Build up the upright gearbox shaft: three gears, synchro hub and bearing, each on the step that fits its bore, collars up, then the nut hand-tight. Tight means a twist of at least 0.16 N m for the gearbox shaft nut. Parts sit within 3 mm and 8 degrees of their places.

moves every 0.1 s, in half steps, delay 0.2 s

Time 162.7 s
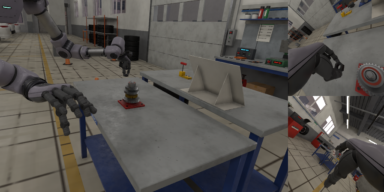C520 R469558351559570460563429468096t515488623i526605624m505606625r484606622l460602603e344555377 L480575557500600501470501404016t514477624i522438626m505455563r488457556l472460551e392539533

L533504453500504500500
L526512465501504498500
L513518481
L504518493
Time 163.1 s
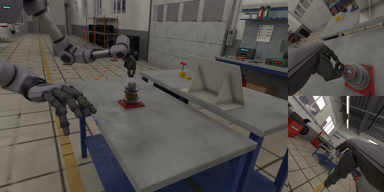C520 R469558351559570460563429468096t515488623i526605624m505606625r484606622l460602603e344555377 L490572542499600500465500406016t515477624i522438626m505455563r488457556l472460551e402543518

L500510500500500500500
hold
hold
hold
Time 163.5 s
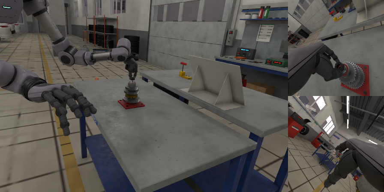C520 R469558351559570460563429468096t515488623i526605624m505606625r484606622l460602603e344555377 L492575539500600501464501407016t515477624i522438626m505455563r488457556l472460551e402544515

hold
L500502500
L496504501
L496508501
L498510501
L500512500
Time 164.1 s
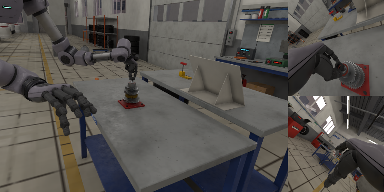C520 R470558351559570460563429468096t515488623i526605624m505606625r484606622l460602603e344555377 L491576539500600501464500407016t515477624i522438626m505455563r488457556l472460551e402545515

L500512500
L500510500
L500510500
L500508500
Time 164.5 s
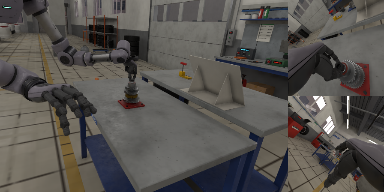C520 R469558351559570460563429468096t515488623i526605624m505606625r484606622l460602603e344555377 L491578540500600501464500407016t515477624i522438626m505455563r488457556l472460551e401545514

hold
L500500500
hold
L500500500
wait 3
L500500500500524500500
L502500501500550500500
